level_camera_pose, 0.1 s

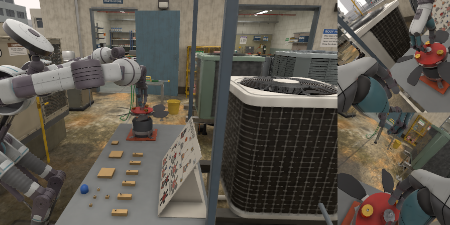R -177 397 1420, 0 100 0, 19 0 98, 37, tips 21 30 153, 34 87 155, 9 87 155. L -291 307 1686, 0 100 0, -93 0 36, 28, tips 22 -34 153, 34 -82 154, 9 -82 154. Base. Camera 637, 1 31 95, 100 -2 0
R456599605500600500519500598037t500500500i500500500m500500500 L427577672500600500407500536028t500500500i500500500m500500500 B500500500

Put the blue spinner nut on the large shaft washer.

R453594597500600500519500598039t500498500i500501500m500501500 L427577671m500500499
